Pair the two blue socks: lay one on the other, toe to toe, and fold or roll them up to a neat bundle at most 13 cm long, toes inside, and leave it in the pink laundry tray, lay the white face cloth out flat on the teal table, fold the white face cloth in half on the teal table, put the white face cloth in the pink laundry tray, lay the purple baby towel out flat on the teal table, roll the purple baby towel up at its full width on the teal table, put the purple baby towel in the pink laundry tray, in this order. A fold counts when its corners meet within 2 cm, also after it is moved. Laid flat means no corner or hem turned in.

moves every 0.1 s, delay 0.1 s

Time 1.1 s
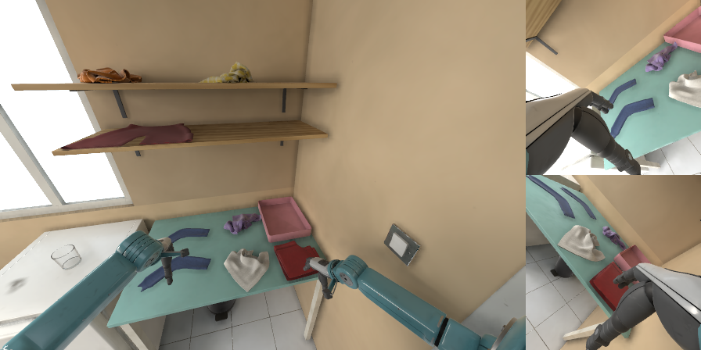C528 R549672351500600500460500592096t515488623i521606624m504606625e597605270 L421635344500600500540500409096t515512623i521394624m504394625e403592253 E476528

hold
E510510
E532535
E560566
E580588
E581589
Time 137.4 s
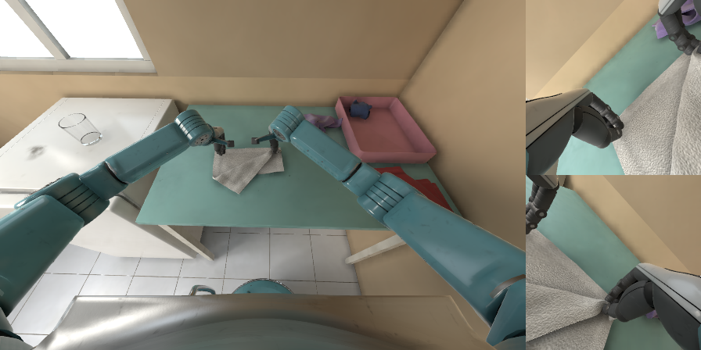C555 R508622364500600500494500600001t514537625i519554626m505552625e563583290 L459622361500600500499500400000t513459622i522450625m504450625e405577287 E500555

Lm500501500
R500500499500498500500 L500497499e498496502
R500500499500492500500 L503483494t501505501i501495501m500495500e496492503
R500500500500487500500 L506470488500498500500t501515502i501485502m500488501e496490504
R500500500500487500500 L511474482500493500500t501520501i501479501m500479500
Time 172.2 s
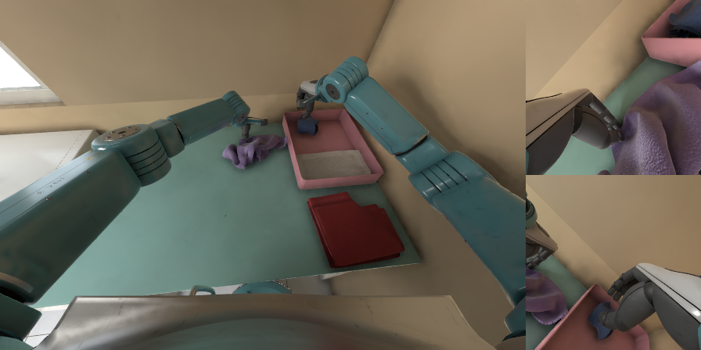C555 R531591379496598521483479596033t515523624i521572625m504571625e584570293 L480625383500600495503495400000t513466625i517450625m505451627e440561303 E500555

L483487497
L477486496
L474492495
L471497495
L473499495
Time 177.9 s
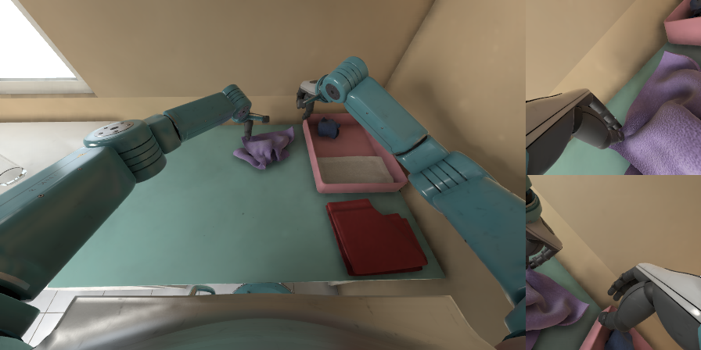C555 R531591379496598521483479596033t515523624i521572625m504571625e583570293 L487621382500600495494495400000t513466625i517450625m505451627e442559303 E500555

L515500501500502500500 B500505509
L508500500
hold
hold
hold
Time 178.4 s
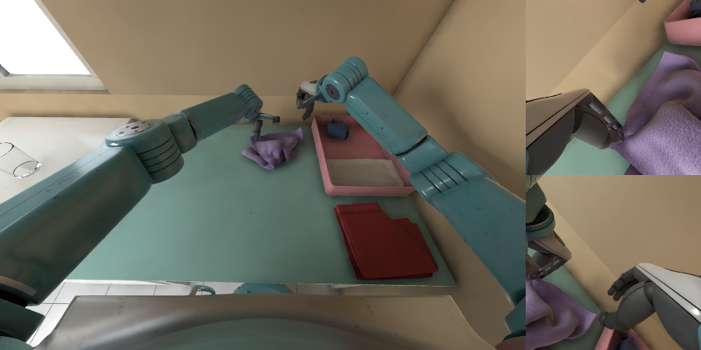C555 R531591379496598521483479596033t515523624i521572625m504571625e584570293 L492621382499600495492495400000t513466625i517450625m505451627e447559303 E500555

L499500500
hold
hold
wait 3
R502518511
R503536522499500500500t500499500i500501500m500502500
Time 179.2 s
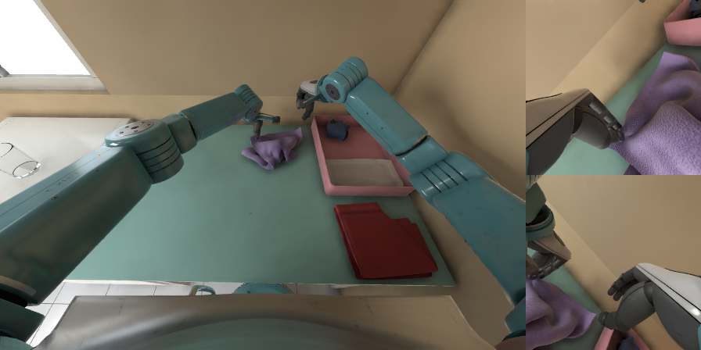C555 R532592380496598521483479596033t515523624i521572625m504571625e583571293 L492621382499600495492495400000t513466625i517450625m505451627e447559303 E500555

R501542524495501499500
R499538521490501498500
R496534516487502498500
R495531513486502498500
R496527508490501498500
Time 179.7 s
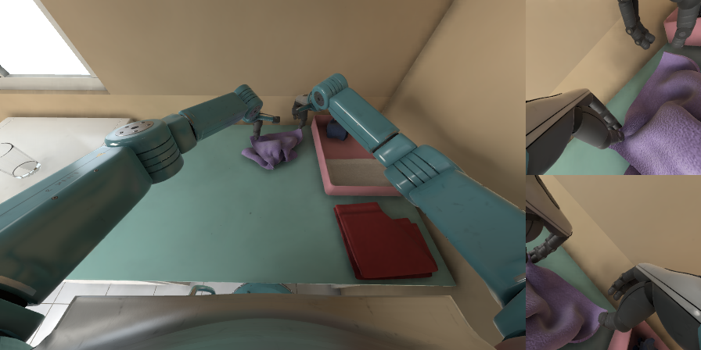C555 R531613390499600504485495599036t515522624i521572625m504573625e566567299 L492621382499600495492495400000t513466625i517450625m505451627e447559303 E500555

R498523503
R500522500
R500521500
R500513501
R500505500
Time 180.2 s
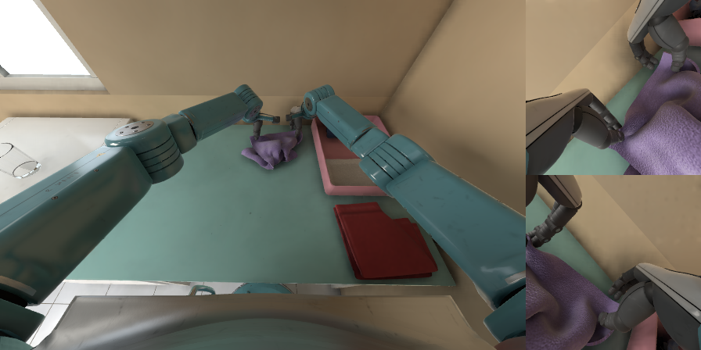C555 R531625391500600498485502599036t515522624i521572625m504573625e558567300 L492621382499600495492495400000t513466625i517450625m505451627e447559303 E500555

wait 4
Rt501499501
R500501500
R500502500t500503500i500496500m500497500
R500503499t500506500i500495500m500495500
R500503498
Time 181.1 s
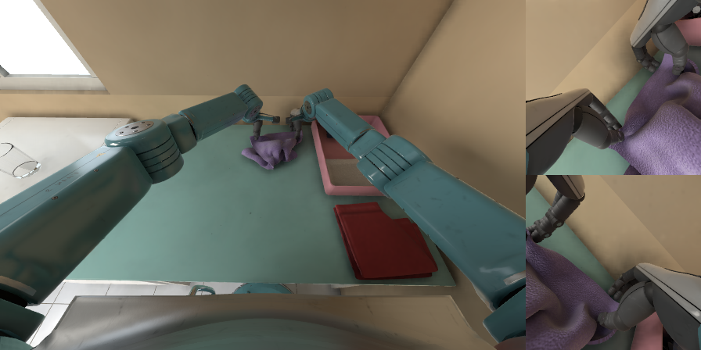C555 R531625391500600498485502599034t515522625i521571625m504571625e559567300 L492621383499600495492495400000t513466625i517450625m505451627e447559303 E500555

R500503497t500505500i500495500m500495500
R500503497t500505500i500495500m500495500
R501503497t501505500i500495500
R501504497t501505500i500495500m500495500
R501504497t501505500i500495500m500495500
